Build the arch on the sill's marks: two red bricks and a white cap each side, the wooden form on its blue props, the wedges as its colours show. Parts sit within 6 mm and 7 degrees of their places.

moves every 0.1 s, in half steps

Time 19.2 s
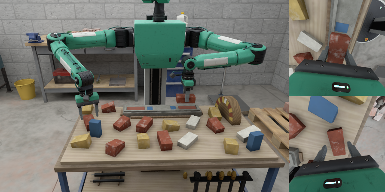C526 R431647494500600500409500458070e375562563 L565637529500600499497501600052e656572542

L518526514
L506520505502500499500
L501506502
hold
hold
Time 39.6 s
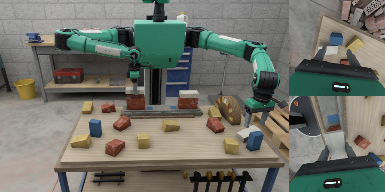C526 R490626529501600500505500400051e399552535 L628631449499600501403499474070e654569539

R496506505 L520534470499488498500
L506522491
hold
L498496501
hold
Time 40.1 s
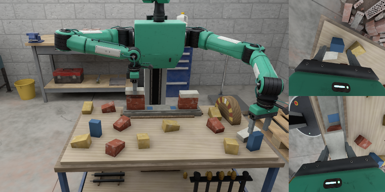C526 R490626529501600500505500400051e398553535 L630635446500600501404500471070e650571536

hold
hold
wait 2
R501498502 L501498504
hold
R501498502
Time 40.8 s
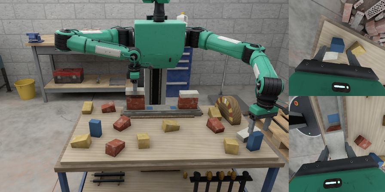C526 R490626529500600500505500400051e398553535 L630636446500600500404500471070e650571537

L500496503
hold
hold
R501504504 L498514504498498501500
R502512506 L497532502
R504516505 L498540504
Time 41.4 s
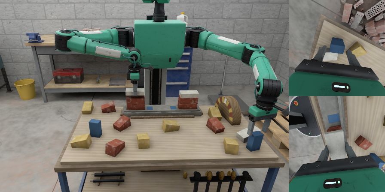C526 R490628529501600500505500400051e399554534 L630639446499600500405499470070e650573537

R501514502 L500536503
R500512503 L500530503
R500510503 L498526504
R500506503 L497518502
R500504503499500498518 L498510501500500500460
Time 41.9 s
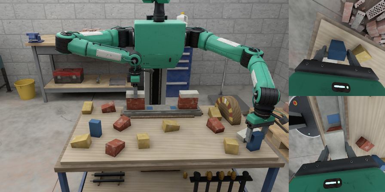C526 R491631529501600500505500400051e399556534 L629647446499600500405499470070e649577536

L500502503500500500460
L500500503500500500460
R498498501 L500498503500500500460
R498496501 L500494503500500500490
R498476501500502500500 L501474502500500500490
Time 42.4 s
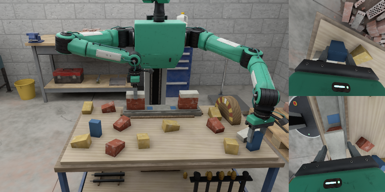C526 R490632529501600500505500400069e399556534 L629648446499600500405499470049e649577536

R497456500500504500500 L498452504500500500490
R488456487500510500500 L486438511499506498500
R473470470500522500500 L468438521499516498500
R453488447500542500500e470494530 L439448538500528500500
R438500429500558500500e462502536 L411464554500538500500
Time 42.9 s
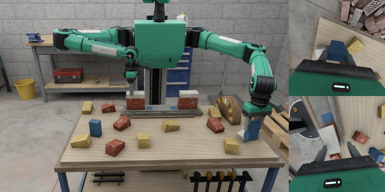C526 R485624523501600500487500401069e394552539 L623635451500600500402500481049e653571539

R432506421500572500500e469506533 L395472563500550500500
R430508420500580500500e473506527 L392474565501558502500
R434508422500584500500 L394478566501564502500
R438508424500584500500 L394478566501568502500
R438510426500584500500 L396482565501570502500
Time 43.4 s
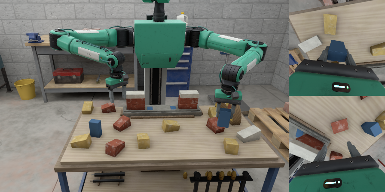C526 R467626501501600500425501434069e387554547 L595629467500600500406500534049e654568539

R437508425500584500500e496504505 L395480563500570500500
R436510423498584501500 L396482565500570500500e473496477
R435512419498582501500 L398482568501570502500e468488474
R435516419498572501500 L401482568501570502500e460490470
R438522426500558500500 L400488574500568500500
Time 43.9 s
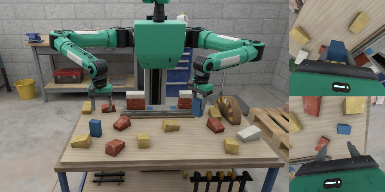C526 R450630480501600500400501503069e387556547 L568624485500600499445500584049e647566534

R456528448500538500500 L402488580500562500500
R477534472498520501500 L410494587500556500500
R493524490 L432508600501548502500
L459524610501540502500
L481532616501524502500
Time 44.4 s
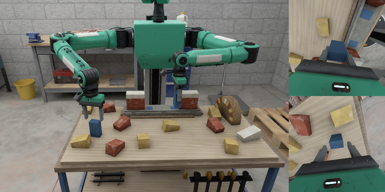C526 R443636472501600500403500522069e388559545 L547626509500600499492501600049e638568528

L492532613500510500500
L498526591
L498516564e497508500
L501508534
hold
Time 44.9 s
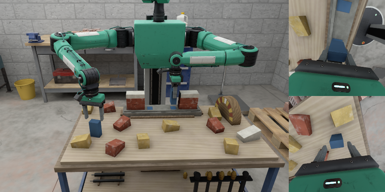C526 R443636472500600500402500522069e388558545 L546632529500600499496501600049e638572528

hold
hold
hold
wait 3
R504496502 L503500500
hold
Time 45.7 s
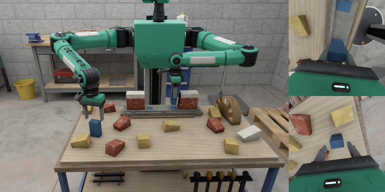C526 R443636472500600500402500522069e388558545 L546632529500600499496501600049e638572529

hold
hold
R501514502500502500500 L505510504
R501532502 L505522504500502500500
R501540502 L504528502
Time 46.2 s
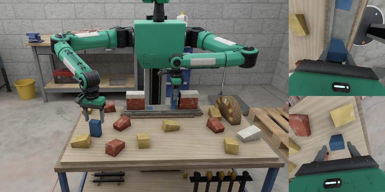C526 R443640472500600500403500523069e389560544 L547635530500600500496500600049e639573529

R501536502 L503526500
R501532502 L502522503
R501526502 L501518502
R501518502 L501512502
R501510502498502501460 L501508502500500500521
